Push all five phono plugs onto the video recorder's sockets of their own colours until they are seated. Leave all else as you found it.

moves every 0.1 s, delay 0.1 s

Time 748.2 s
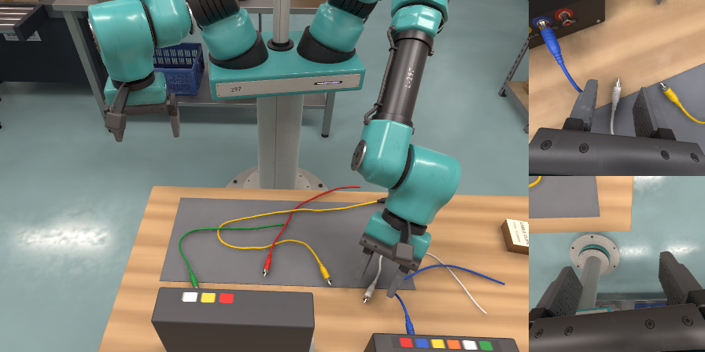C545 R448614391500600501401500487094 L549644329469583453417500555045

hold
hold
hold
L500506501501500499500
L499511502502500498479
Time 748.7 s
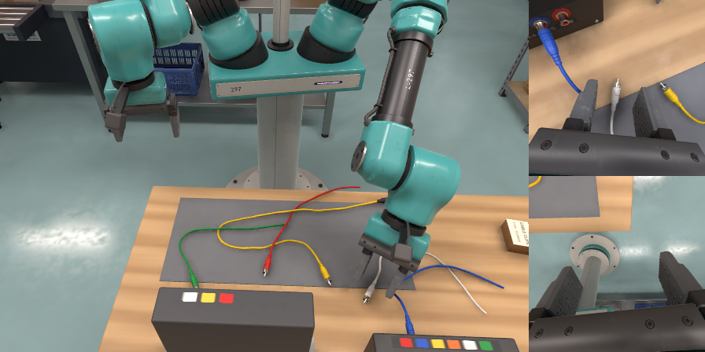C545 R448614391500600501401500487094 L549644329469583453417500555045

L499513502502500498500
L500511501501500499475
L501509500501500500500
L500506500
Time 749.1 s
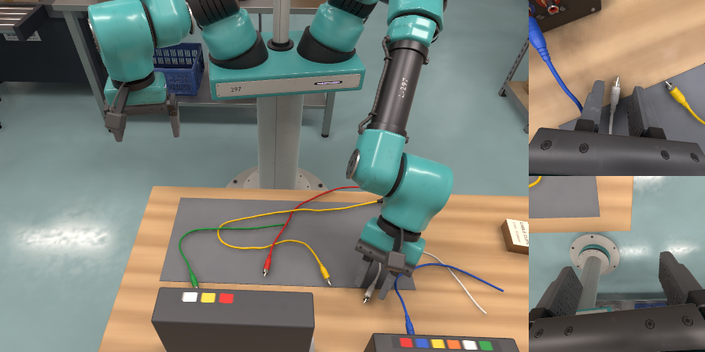C545 R448614391500600501401500487094 L549649330471585456417500555022

hold
hold
L500501500500500500480
hold
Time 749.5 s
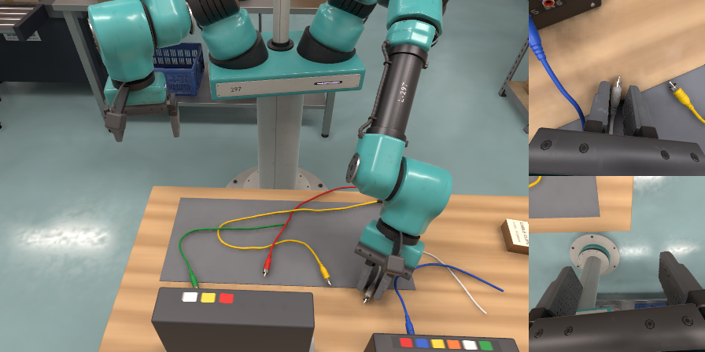C545 R448614391500600501401500487094 L549650330471585456417500555016

hold
hold
hold
hold
L501490500500499500500
